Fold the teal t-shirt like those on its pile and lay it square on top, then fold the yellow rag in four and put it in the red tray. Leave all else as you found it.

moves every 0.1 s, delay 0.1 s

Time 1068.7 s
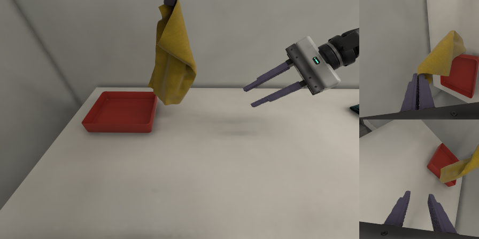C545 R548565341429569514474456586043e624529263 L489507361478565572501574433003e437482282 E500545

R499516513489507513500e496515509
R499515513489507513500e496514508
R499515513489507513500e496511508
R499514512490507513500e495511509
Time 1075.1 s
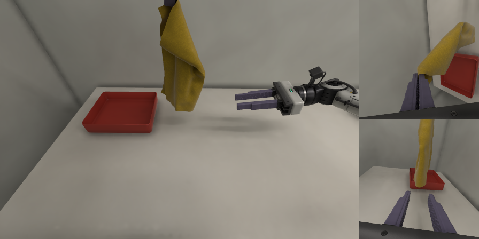C545 R546578353405526516516500599043e619546269 L489508361478565572501574433003e437483283 E500545

hold
hold
hold
hold
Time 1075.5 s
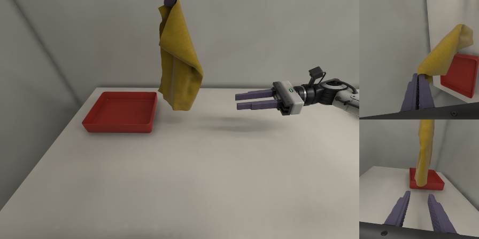C545 R546578353405526516516500599043e619546269 L489508361478565572501574433003e437483283 E500545

hold
L501500499498505501500
L502500497497509502500
R500500499 L502499496497511503500
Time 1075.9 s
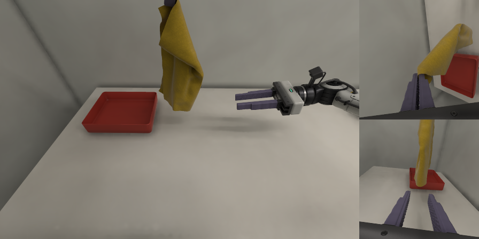C545 R546578353405526516516500599043e619546269 L489508361482567572495573432003e435483283 E500545

R500500499500500501500 L503499496497511503500
R500500499 L503500497496511503500
R500501499 L503500497496511503500
R500501498 L503500496497511504500
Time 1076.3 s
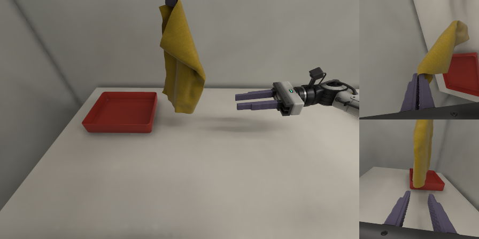C545 R546578353404525516516500599043e619546269 L490507359491570571480568430003e431483283 E500545

R500501497500500501500 L503499496497512504500
L503499496497512504500
R501501498 L503500497498512504500
R500501497501500500500 L503500497498512505500
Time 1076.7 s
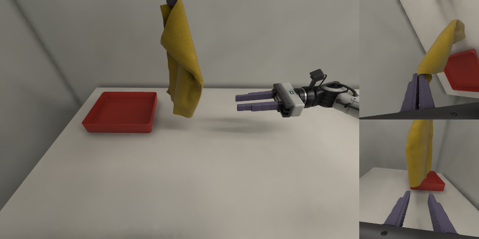C545 R547578352404524516516500599043e620547268 L492507358499572569463564433003e427484283 E500545

R500502497 L503499496498512505500
R500502497500500501500 L503499496498512505500
R500501497 L503500496499513505500
R501501497 L503499496499513505500
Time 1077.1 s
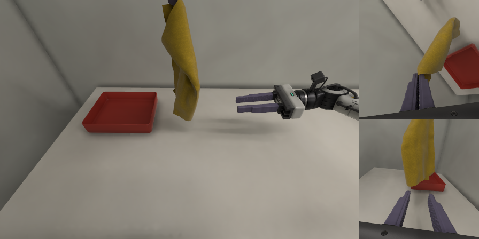C545 R547579351404523516516500599043e621547267 L493507356507574567446559440003e424485283 E500545

R501501497500500501497 L503499496499513505500
R501502497 L503500496500513505500
R500502497 L503500496500513506500
R500502497 L503499496500513506500
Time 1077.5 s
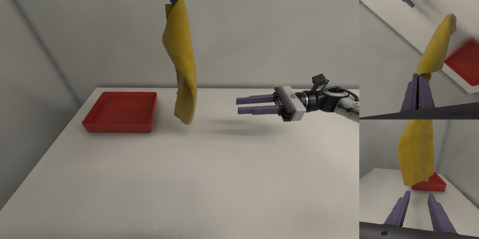C545 R547580349404522516516500599042e621548266 L494507354513575564430553452003e422486284 E500545

R500502497 L504499496501513505500
R500501496500500501500 L503500496501514505500
R500501496 L503500496501514505500
R501502497 L503499496502513505500
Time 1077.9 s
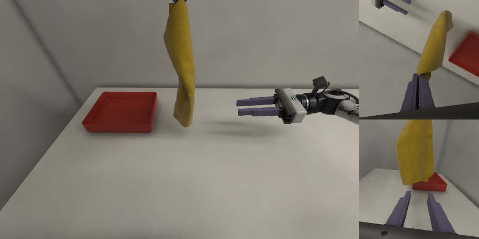C545 R547580348404521516516500599040e622548265 L496507352521576562418548469003e419487284 E500545

R501502497 L503499496502513505500
R501502496500500501500 L504499496502514505500
R501502496 L504500496503514505500
R500501497 L503500496504514505500
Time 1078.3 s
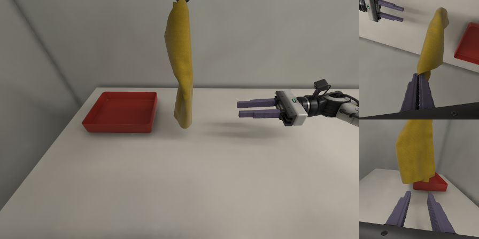C545 R547581346403521516517500599040e623548263 L498506351527575560410542489003e417489285 E500545

R500500497 L502499496504514505500
R500501497501500501500 L503499496503514504500
R501502497 L503499496503513504500
R501502497 L503500496504513504500
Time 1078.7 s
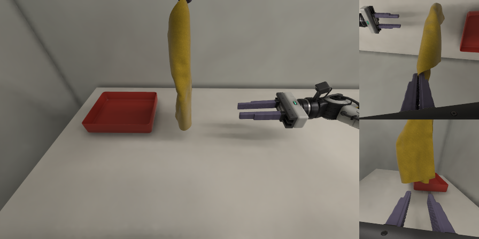C545 R547582345403520516517500599040e623549262 L499506349535574558407535510003e414491286 E500545

R500501497500500500497 L504500496505514503500
R500501497 L503499496505514503500
R500501498500500501500 L502499497504513503500
R500501498 L503499496504513502500
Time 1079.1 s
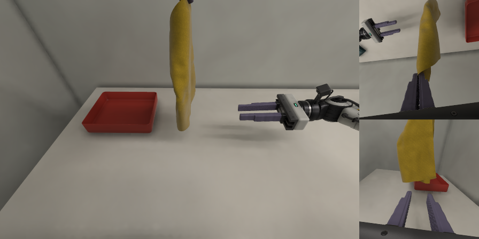C545 R548582344403519517517500599037e624549261 L500506347543572555410529532003e410494286 E500545

R500501498 L504500497505513502500
R500501498 L503500497505513502500
L503500496505513501500
R501501499500500501500 L503500496505513501500
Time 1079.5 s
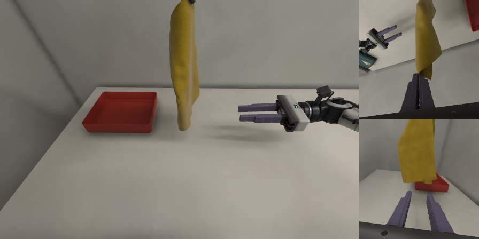C545 R548583343403518517517500599037e624549261 L502506345553569550419523553003e407498287 E500545

L502499497505513501500e493506499
R500500499 L503499497505512501500
L502499497505511501500
L501500498503507500500
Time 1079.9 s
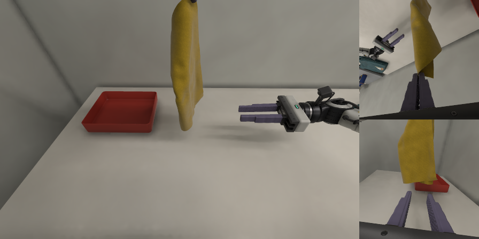C545 R548582343403518517517500599037e624549260 L503505344559566546428518567003e405500288 E500545

hold
hold
hold
hold
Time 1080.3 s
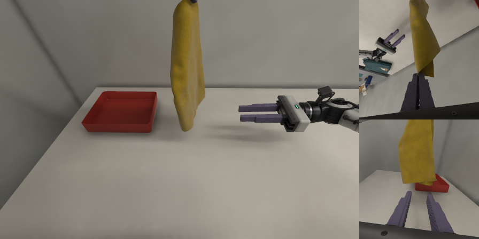C545 R548582343403518517517500599037e624549260 L503505344560566545430517569003e404501288 E500545

hold
hold
hold
hold
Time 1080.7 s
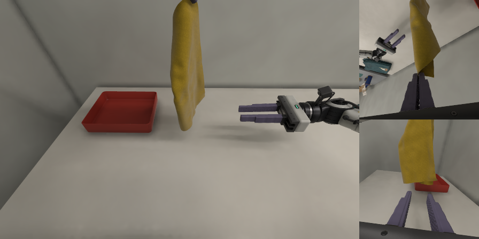C545 R548582343403518517517500599037e624549260 L503505344560566545429518569003e404501288 E500545

hold
hold
hold
hold
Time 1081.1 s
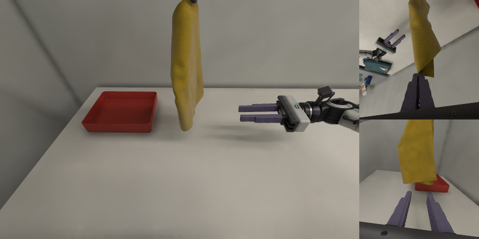C545 R548582343403518516517500599037e624549260 L503505344560566545429518569003e404501288 E500545

hold
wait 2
R500501500500498501497 L501500498497502499500
R501501499500497502500 L502499496494503497500
R501501499500496501500 L502500496493503496500
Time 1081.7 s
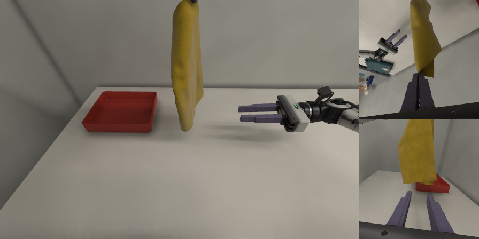C545 R548582342402516514514500599037e623550262 L503505343563566541431522569003e405502288 E500545

R501501499500496501500 L501500495493503497500
R501502500500496501500e495499508 L501499493493503497500
R501503500500496501500 L502499493493503497500
R502503500500496501500 L502499492493503497500
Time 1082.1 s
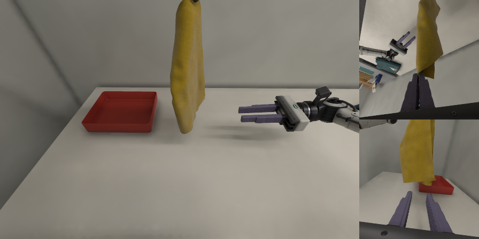C545 R548583342401515508508500600034e621550265 L504504341567567531436533569003e405503290 E500545

R502503499500497501500 L502499491493503496500
R502503500500497501497 L502499491493503496500
R502503500500496501500 L501499492493502497500
R502503500500496501500 L501499493493503497500
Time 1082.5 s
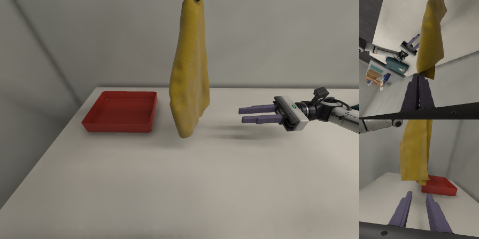C545 R549584342401513503503500600031e618552269 L504504337572566521441543568003e406505290 E500545

R502503499501496501500 L502499492493503496500
R501503499501496501500 L502499493493503496500
R501502499500496501500 L501499494493503497500
R501501500500497501500 L501499495493503497500
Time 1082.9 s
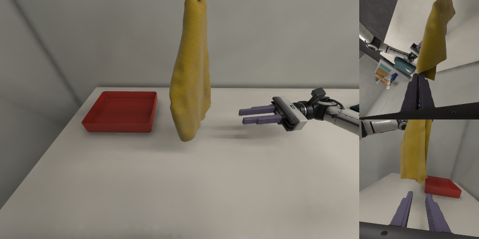C545 R550586342401512497497500600031e615554273 L505503334576564511446553565003e406507292 E500545

R501500500500497501500 L501499496494503497500
R500500499 L501500498496502498500
hold
hold
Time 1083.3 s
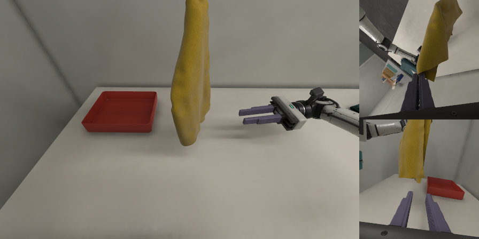C545 R550586341401511494494500600031e613554274 L505503333578562504450559563003e407509293 E500545

hold
hold
hold
hold
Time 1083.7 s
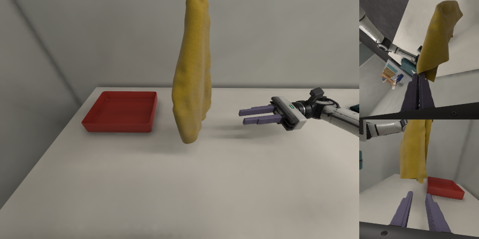C545 R550586341401511494494500600031e613554274 L505503333578562504450559563003e407509293 E500545

hold
hold
hold
hold
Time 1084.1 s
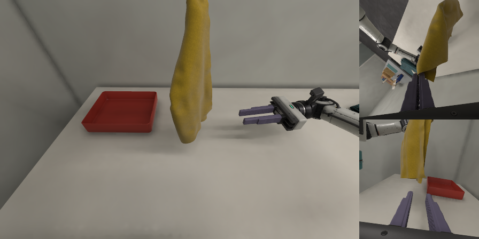C545 R550586341401511494494500600031e613554274 L505503333578562505450559563003e407509293 E500545

hold
hold
hold
hold
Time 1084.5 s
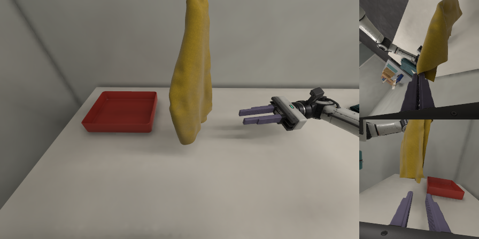C545 R550586341401511494494500600031e613554274 L505503333578562505450559563003e407509293 E500545

hold
hold
hold
hold
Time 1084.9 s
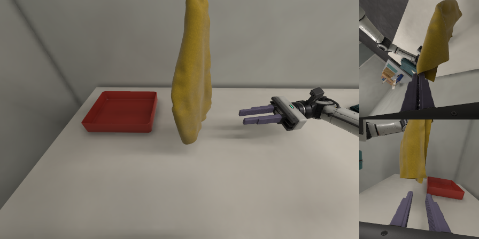C545 R550586341401511494494500600031e613554274 L505503333578562505450559563003e407509293 E500545

hold
hold
hold
hold
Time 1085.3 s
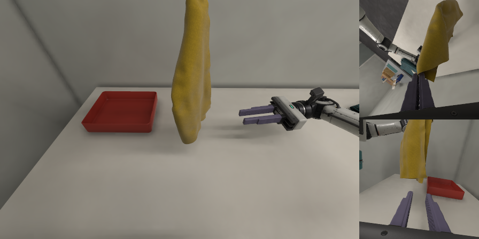C545 R550586341401511494494500600031e613554274 L505503333578562505450559563003e407509293 E500545

hold
hold
hold
hold
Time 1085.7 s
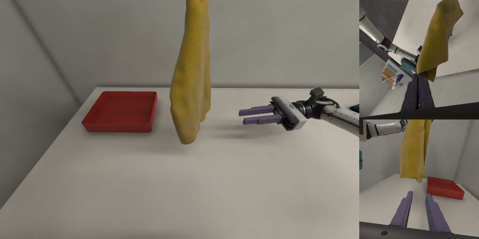C545 R550586341401511494494500600031e613554274 L505503333578562505450559563003e407509293 E500545

hold
hold
hold
hold
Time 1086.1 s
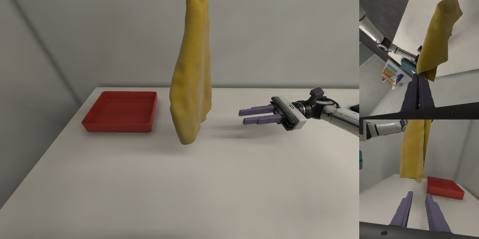C545 R550586341401511494494500600031e613554274 L505503333578562505450559563003e407509293 E500545

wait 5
R493500500499497503500
R484501501499493506500
R472502502499492507500
R465503503499493506500
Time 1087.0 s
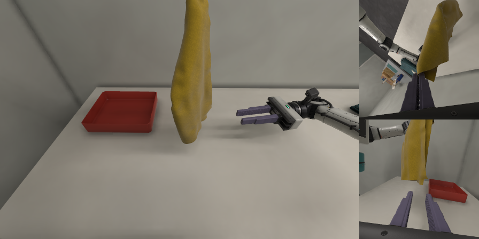C545 R546586342401505488488500599031e606558281 L505503333578562505450559563003e407509293 E500545

R462504502499493506500
R463503502499493506500
R471502503499493506500
R480501502499493506500
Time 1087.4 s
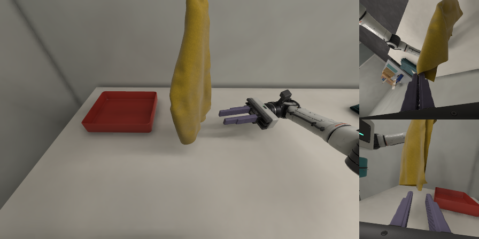C545 R530587343403495477477500597031e589564290 L505503333578562505450559563003e407509293 E500545

R489501500
R496500499500498501500
hold
hold
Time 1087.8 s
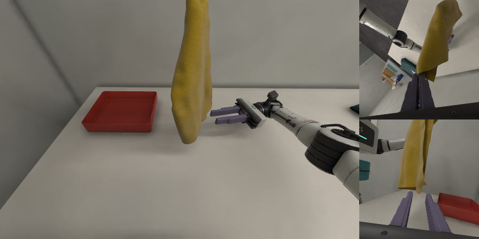C545 R526588343405491471471500596031e578565294 L505503333578562505450559563003e407509293 E500545

hold
hold
hold
hold
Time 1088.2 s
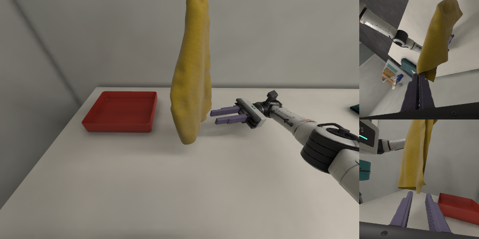C545 R526588343405491471471500596031e578565294 L505503333578562505450559563003e407509293 E500545

hold
hold
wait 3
R495500499500500500497
R489500498
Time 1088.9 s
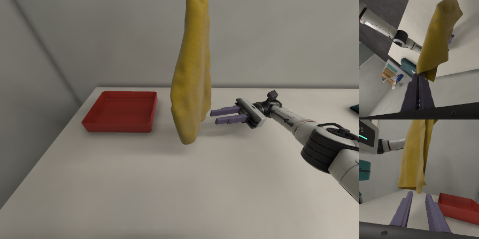C545 R526588343405491471471500596031e580565293 L505503333578562505450559563003e407509293 E500545

R485500497
R483500496500501500497
R483500495
R486500496500500500497
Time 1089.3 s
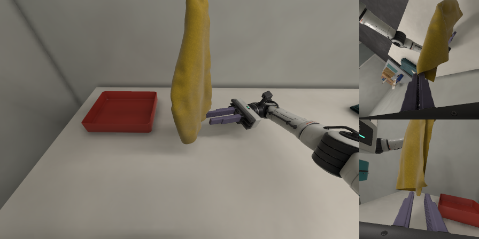C545 R519587341405491472472500596025e586565290 L505503333578562505450559563003e407509293 E500545

R488499497
R489499497500500500478e505497497
R494499497e505496499
R498498499
